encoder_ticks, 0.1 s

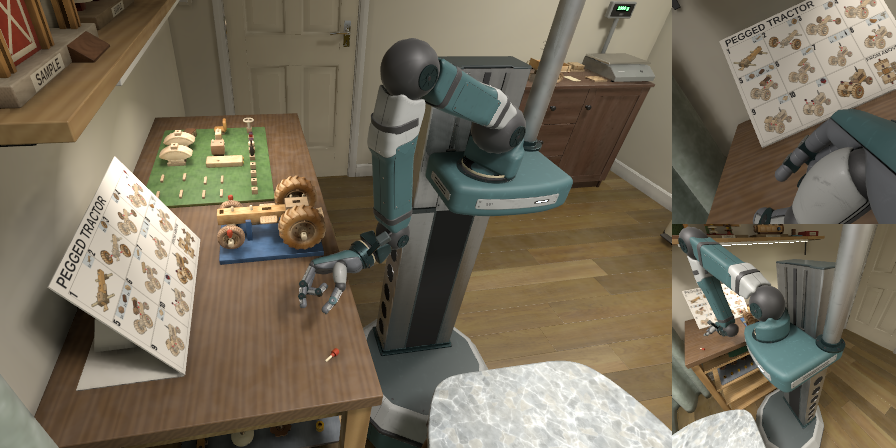R joints 67 55 134 -80 74, 289 -447 934, 81 -42 -42, -46 -89 1, 18, tips 15 25 124, 15 71 126, 6 44 74. Torso joints 716. Base. Camera 855 -536 1560, -79 17 -59, 18 98 4
2810,2674,3577,1137,2892,18,15,25,124,15,71,126,6,44,74,716,0,0,2048

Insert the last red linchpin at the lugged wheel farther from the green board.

2751,2759,3525,1062,2943,18,15,24,124,15,71,126,6,44,74,716,0,0,2048
